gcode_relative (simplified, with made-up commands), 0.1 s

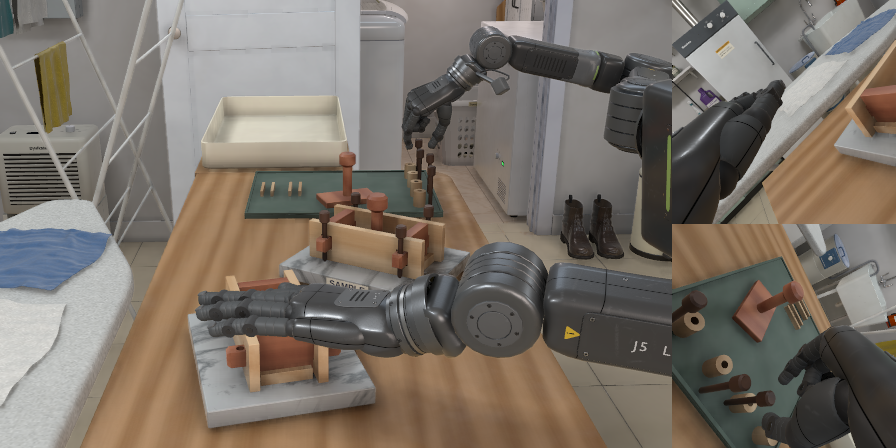R 262 -605 102, 6 -31 -95, 100 5 5, 18, tips 15 23 124, 15 70 126, 7 43 74, -10 40 66, -21 39 60. L 680 196 110, 39 -29 -88, -70 52 -48, 29, tips 55 -104 74, 26 -141 101, 4 -155 100, -17 -145 97, -40 -123 85. Base. Camera 806 837 506, -23 -91 -35, -97 25 0

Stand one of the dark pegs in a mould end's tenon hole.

T1 G91 G1 X-0.1 Y0.2 Z-3.6 A0.0 B0.0 C0.0 S18.1
T2 G91 G1 X0.0 Y0.0 Z0.0 A0.0 B0.0 C0.0 S29.5
